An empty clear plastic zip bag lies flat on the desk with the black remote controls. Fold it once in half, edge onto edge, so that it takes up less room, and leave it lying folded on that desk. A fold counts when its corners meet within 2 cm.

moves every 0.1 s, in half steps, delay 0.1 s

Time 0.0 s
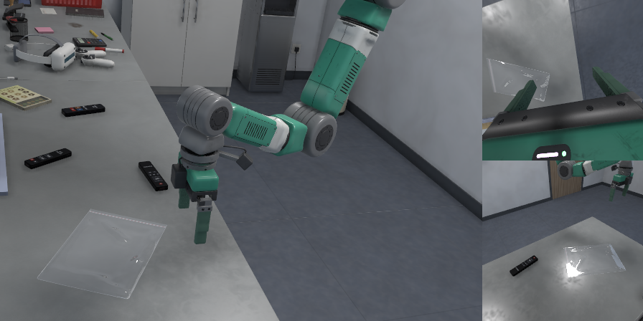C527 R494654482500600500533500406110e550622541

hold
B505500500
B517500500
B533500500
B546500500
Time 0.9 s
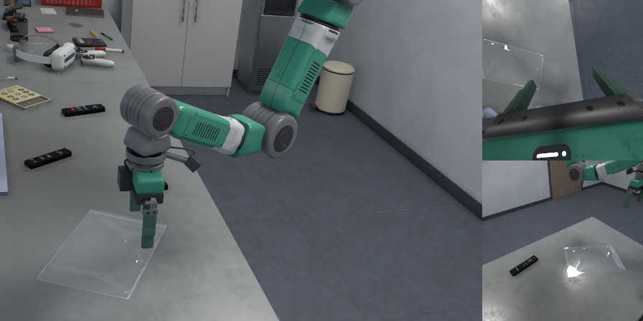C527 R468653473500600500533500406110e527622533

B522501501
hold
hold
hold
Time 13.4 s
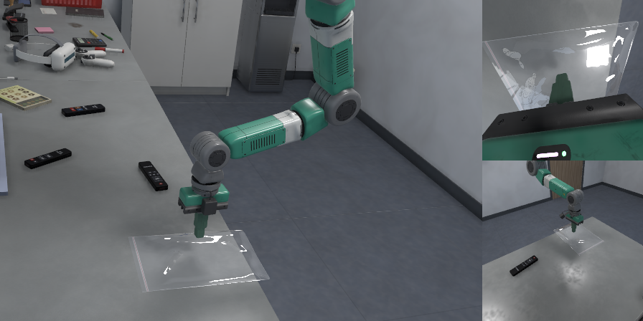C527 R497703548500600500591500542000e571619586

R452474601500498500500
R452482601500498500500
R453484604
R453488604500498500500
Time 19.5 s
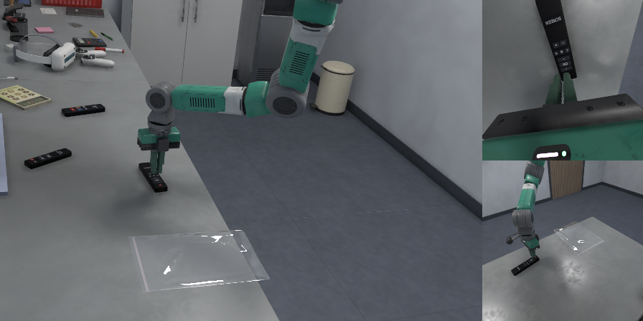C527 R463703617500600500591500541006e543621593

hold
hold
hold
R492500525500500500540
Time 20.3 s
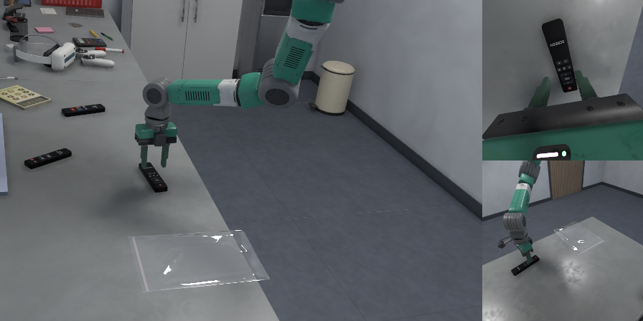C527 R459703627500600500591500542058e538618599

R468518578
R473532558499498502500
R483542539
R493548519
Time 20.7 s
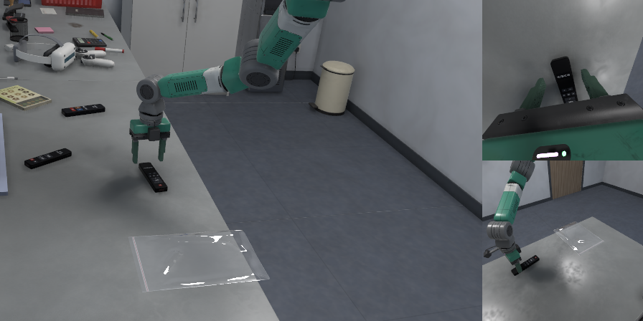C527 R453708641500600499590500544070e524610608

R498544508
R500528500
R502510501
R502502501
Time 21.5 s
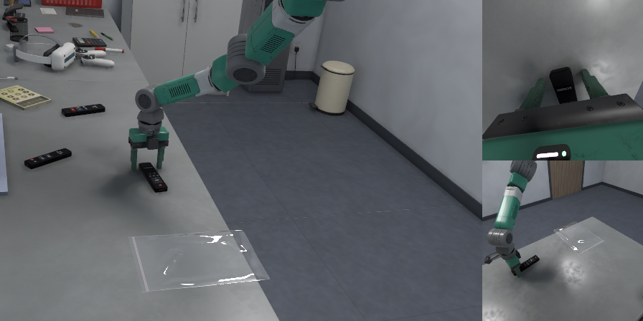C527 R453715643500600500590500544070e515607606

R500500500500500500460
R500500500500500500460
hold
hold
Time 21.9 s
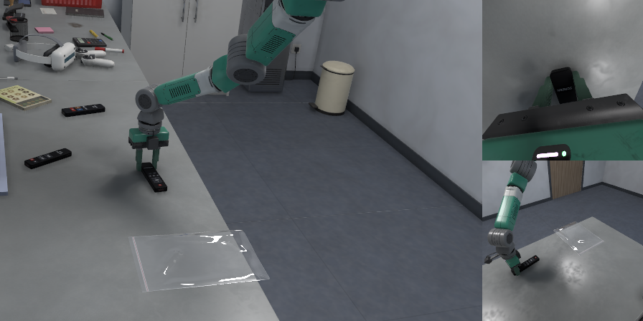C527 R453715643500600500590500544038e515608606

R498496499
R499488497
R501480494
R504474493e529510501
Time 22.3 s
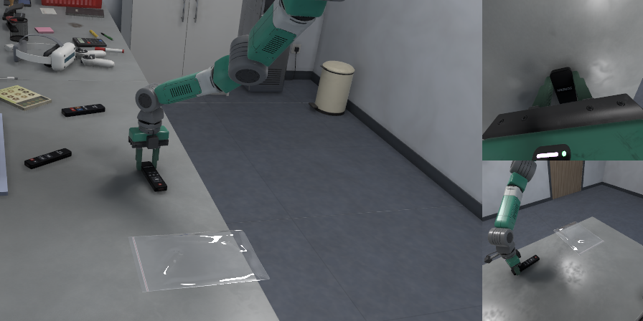C527 R453714642499600500590500544038e516608607

R503476495e522508500
Re512504499
hold
hold
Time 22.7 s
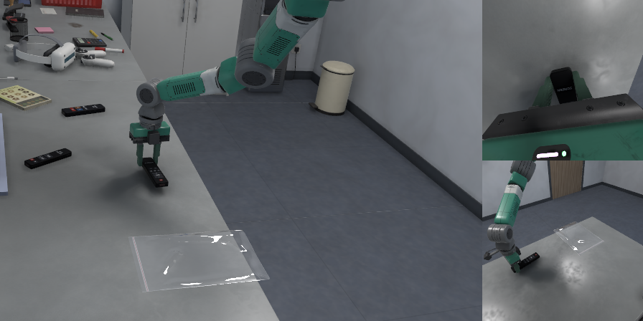C527 R453710642500600500590500544038e521609607

hold
R512494470
R526488439498502499500
R539488408498504499500
R540486401498506499500e580552437
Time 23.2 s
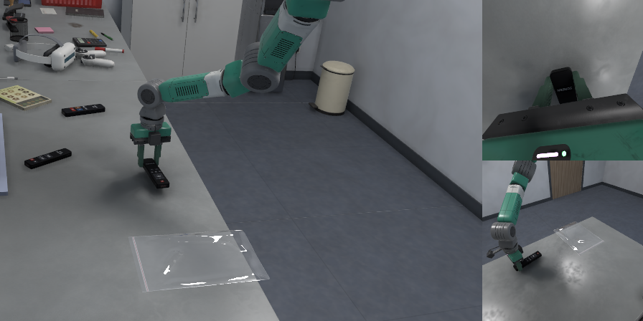C527 R456709636500600500590500543038e527612605

R542488393498506499500
R543490392499506497500
R542492393501506498500
R539494394500506500500
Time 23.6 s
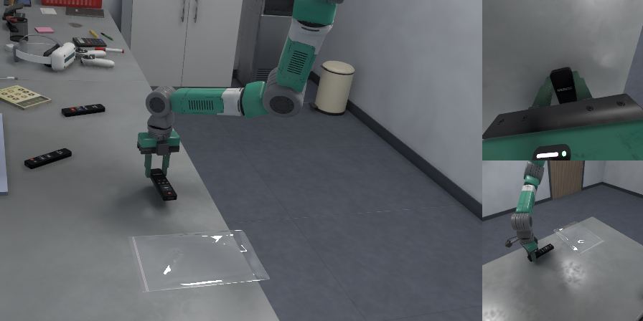C527 R464706617500600500592500540038e542622592

R542498393500506500500
R543502396498506499500
R546506393498506499500
R546508393496506498500
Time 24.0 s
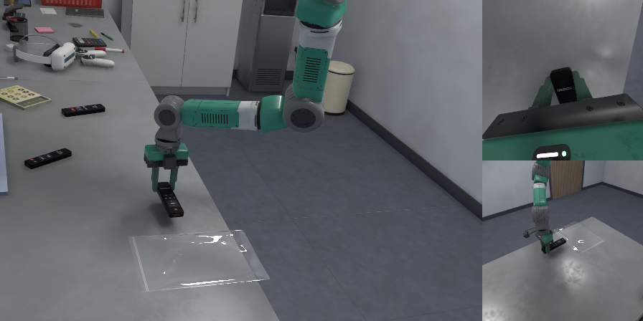C527 R471705596499600501593500536038e554625583

R544512399496506498500
R540514406498506499500
R534518419
R526524435
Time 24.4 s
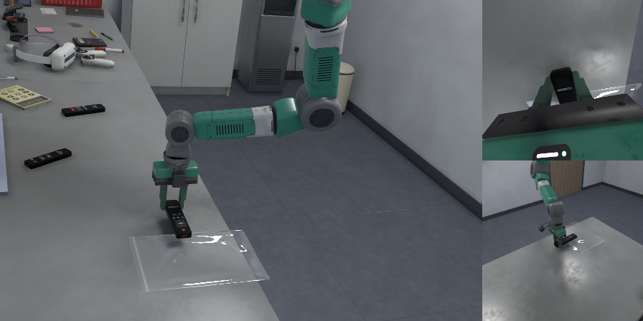C527 R479707576499600500595500532038e562623583

R518532455
R512536472
R506526487
hold
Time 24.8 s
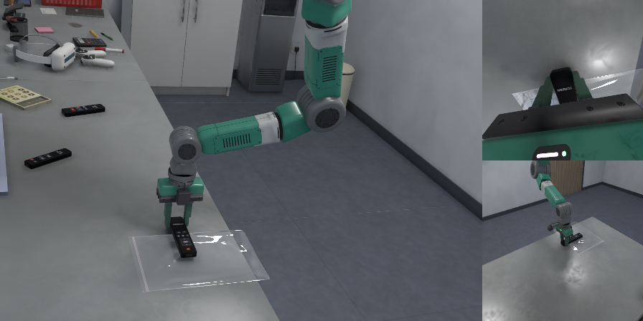C527 R483713566500600500595500531038e563623582

hold
hold
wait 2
R499500502
hold
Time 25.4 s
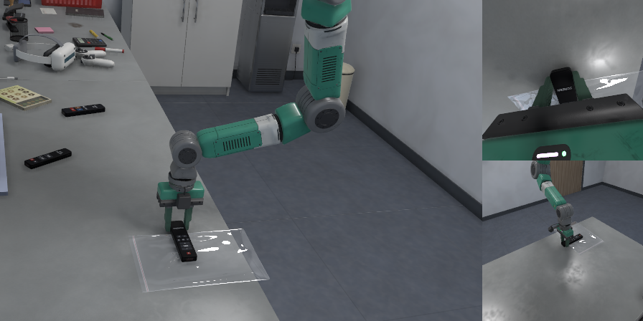C527 R484715566500600500595500532038e563623581

hold
hold
R500500500500502500518
hold
hold
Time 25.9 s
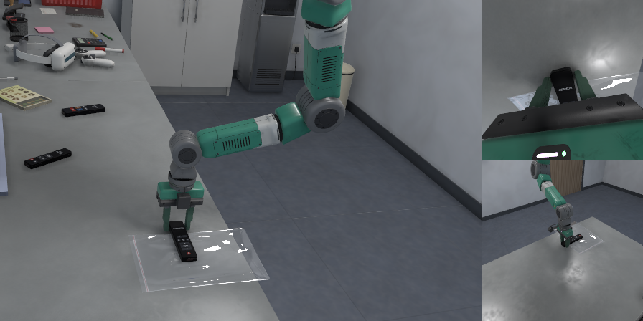C527 R483715566500600500595500531055e563623581

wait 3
R500494500
R500482500e499482502
R500464500e497464501
R498450499e497452501
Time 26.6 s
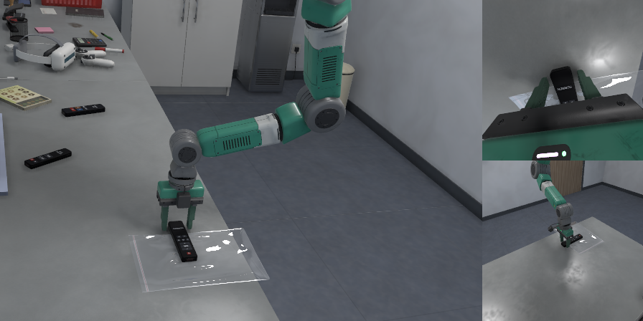C527 R484713566500600500595500531056e563623582

R498446499e499452502
R500448500e501452503
R502456501e498454499
R502472501e497464496
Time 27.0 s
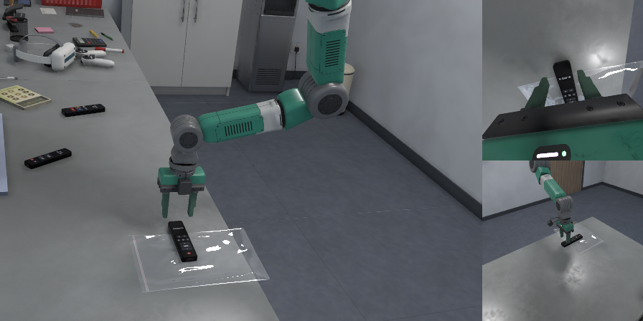C527 R483703566500600500595500531056e563613582

R500490500
hold
hold
hold
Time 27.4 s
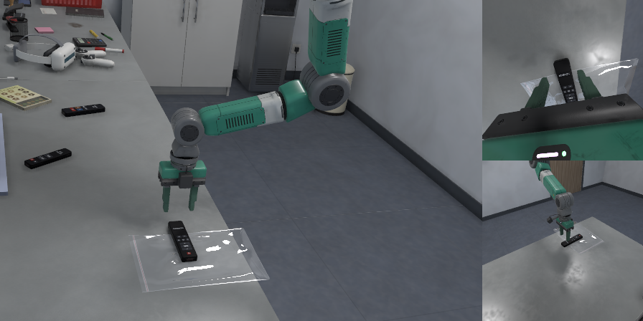C527 R483700566500600500595500531056e562609581

hold
R524494478499498502500
R551490456497498505500
R579488441496500509500
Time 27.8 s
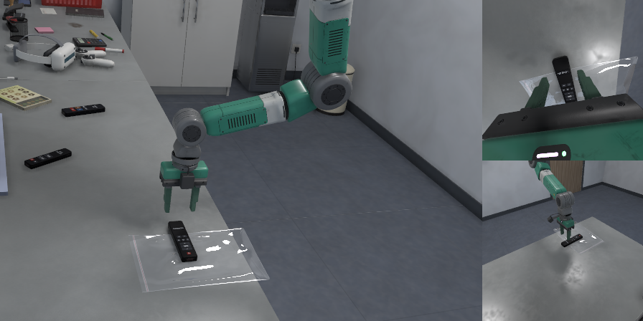C527 R486699564499600500595501531056e563608582

R587490436495500515500
R594494442492500521500
R596498451491500527500
R591502465488500532500
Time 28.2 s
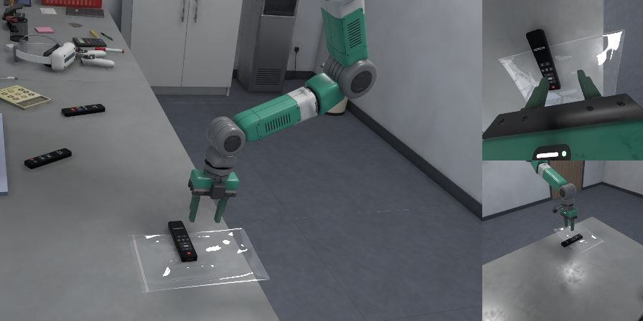C527 R503697552488599496594513531056e577601588

R583504472487500536500
R572506485486500538500
R563508491485500539500
R556512499487500540500
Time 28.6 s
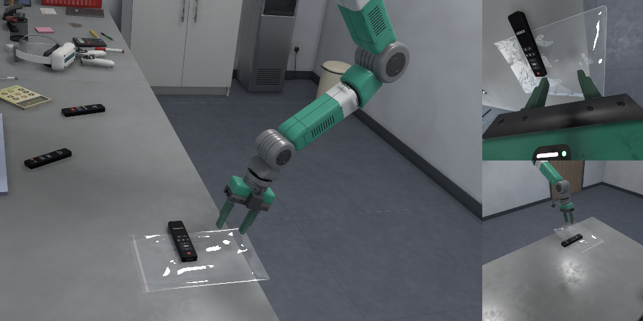C527 R518698547465593488588537529056e595590589

R551514505487500540500
R548518511488498538500
R547520514488498538500
R544524515488500538500
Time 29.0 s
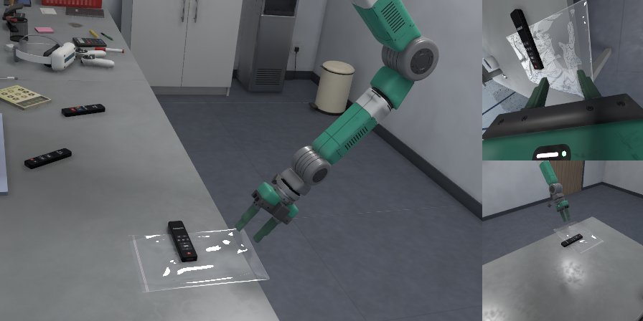C527 R528701548442579480575561525056e607583578

R543528512487500540500
R534532512487500540500e465546454
R524534510488500538500
R509534504488500537500
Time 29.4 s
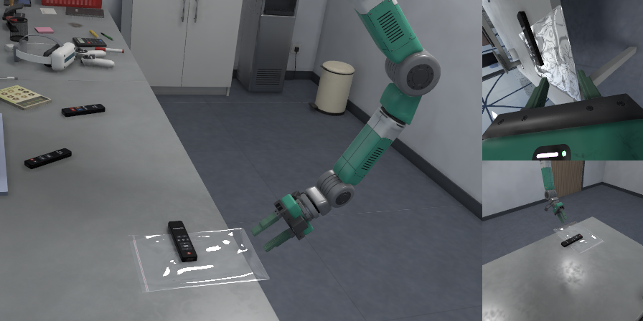C527 R536707551423559474556581519056e606588565

R500536500488500534500
R487530496489500530500
R475522492492500525500
R464512487495500515500
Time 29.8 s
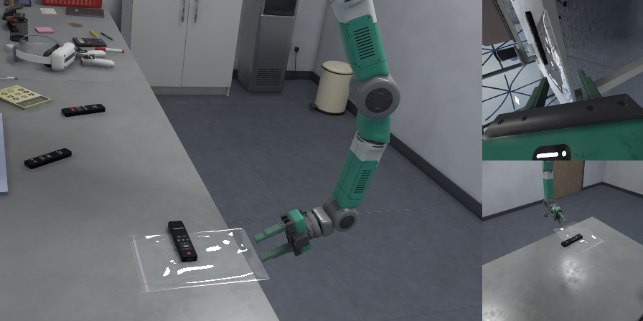C527 R536713551412538471536592512056e587603562

R460506487496500507500
R473504491
hold
R498500499500500500500
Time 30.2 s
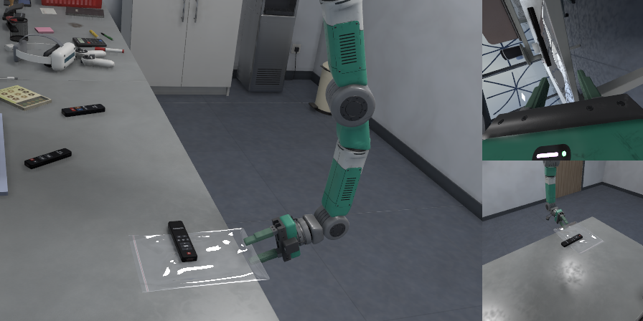C527 R529714549410533470531594510056e574609561

hold
hold
hold
R500500500500500500494
hold
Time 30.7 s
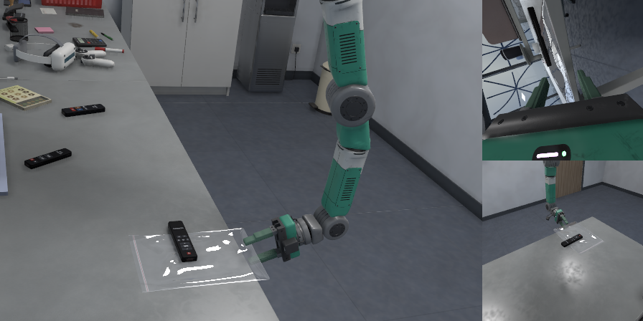C527 R529714549410533470531594510056e574609561

R500500500500500500494
hold
R500500500500500500494
hold
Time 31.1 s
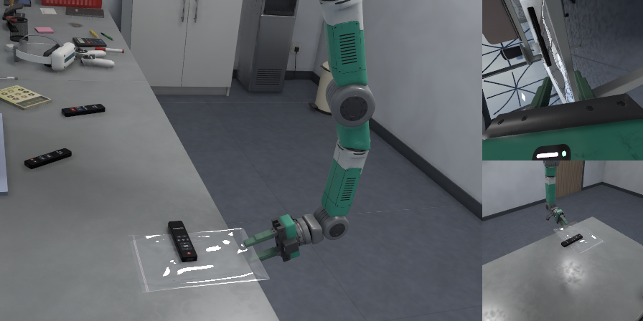C527 R529714549410533470531594510044e574609561

R500500500500500500494
hold
R500500500500500500494
hold
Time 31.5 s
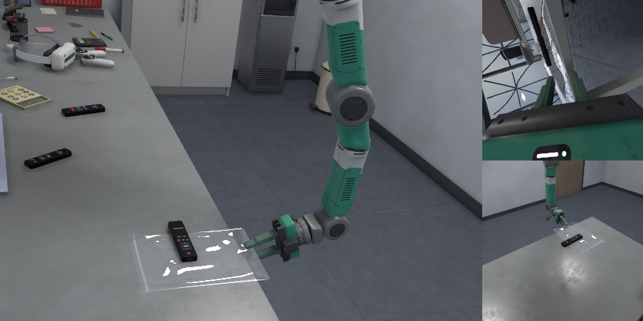C527 R529714549410533470531594510032e574609561

R500500500500500500494
hold
R500500500500500500494
hold
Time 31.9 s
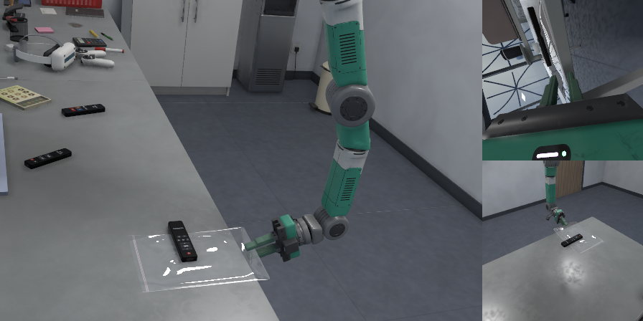C527 R529714549410533470531594510020e574609561

R500500500500500500495
hold
R500500500500500500497
hold
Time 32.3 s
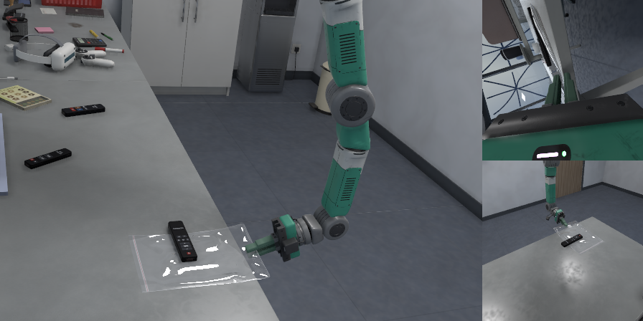C527 R529714549410533470531594510008e574609561

R500500500500500500497
hold
hold
R497486501502500496504
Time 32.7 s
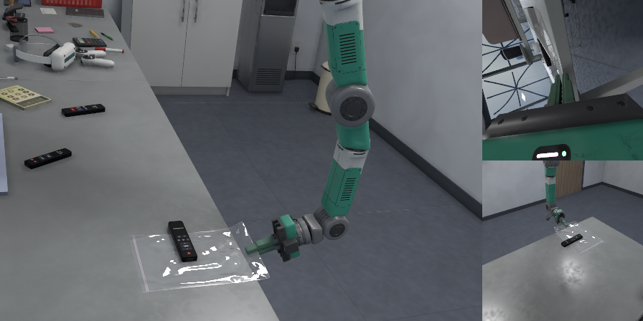C527 R529714549410533470531594510002e574609561

R496470500503500490500
R497456496504500487500
R489448495507500481500
R483442494510500471500
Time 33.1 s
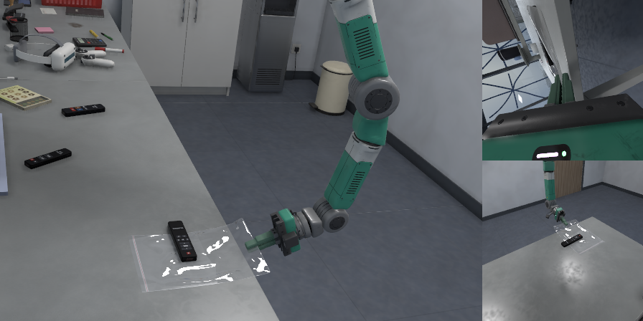C527 R529710549412538471536592512002e589602561

R481442493511500465500
R479448494512500462500
R475456492512500462500
R470458492512500462500
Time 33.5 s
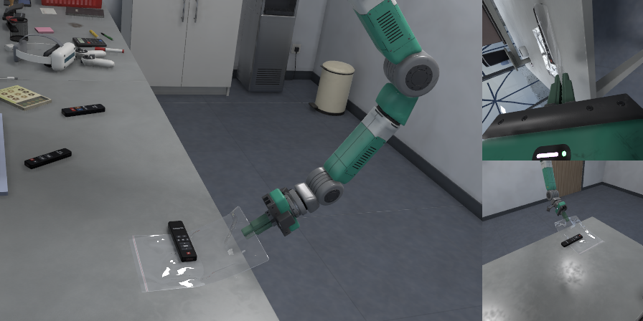C527 R525700547423558474555581518002e607587566

R467460490513500464500
R464462491514500462500
R463468488512500462500
R461472489512500462500
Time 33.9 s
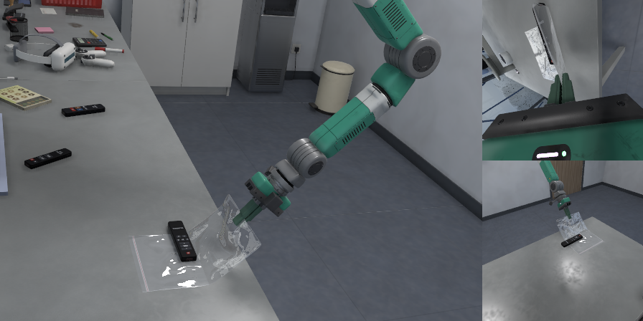C527 R519692545440578480574563525002e607582581

R460476487513500460500
R462478486513500460500
R458484486513500460500
R458488486513500460500e426564479
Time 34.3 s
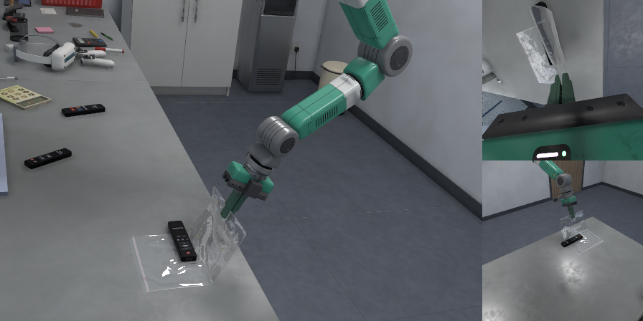C527 R511686543463592487587539529002e595588592

R453490486515500461500e421570461
R453492486515500461500
R451496487513500460500
R453498486513502460500
